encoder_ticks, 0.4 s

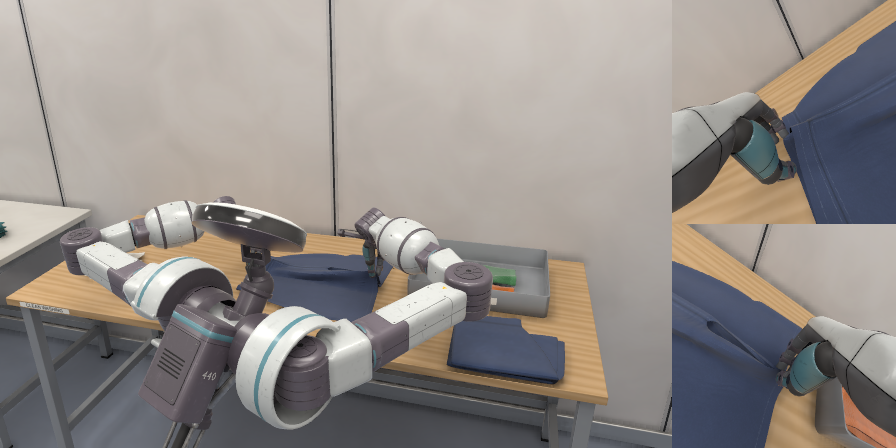R joints 130 17 -89 91 63 -68 55, 824 162 867, -1 0 -100, 91 42 0, 0, tips 22 50 152, 30 70 155, 6 68 153. L joints -38 86 79 118 61 -69 54, 644 570 864, 2 1 -100, -91 -42 -2, 45, tips 21 -25 153, 30 -91 154, 5 -91 155. Torso joints 253. Base. Camera -570 -907 1799, 69 61 -40, 66 -75 -2
3522,2245,1033,3086,2763,1273,2673,0,22,50,152,30,70,155,6,68,153,1621,3028,2943,3395,2738,1261,2665,45,21,-25,153,30,-91,154,5,-91,155,253,0,0,2048

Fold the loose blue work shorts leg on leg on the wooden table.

3522,2245,1033,3086,2763,1273,2673,0,23,62,148,29,59,150,6,67,153,1621,3029,2942,3394,2738,1262,2664,53,22,-20,153,30,-96,154,5,-96,155,253,0,0,2048
